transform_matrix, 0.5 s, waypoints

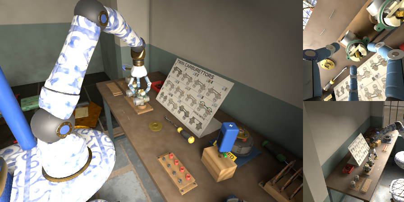R 484 285 978, 4 5 -100, 98 17 5, 68, tips 0 -42 147, 37 21 147, -36 21 147. Base. Camera 114 -470 1410, 44 73 -52, 86 -51 2
matrix: -0.173 0.984 0.038 0.484 0.984 0.171 0.048 0.285 0.041 0.046 -0.998 0.978; gripper: 0.068; thumb: 0.000 -0.042 0.147; index: 0.037 0.021 0.147; middle: -0.036 0.021 0.147
base: 0.000 0.000 0.000

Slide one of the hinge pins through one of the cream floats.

matrix: -0.173 0.984 0.038 0.484 0.984 0.171 0.048 0.285 0.041 0.046 -0.998 1.001; index: 0.036 0.022 0.147; middle: -0.037 0.021 0.147
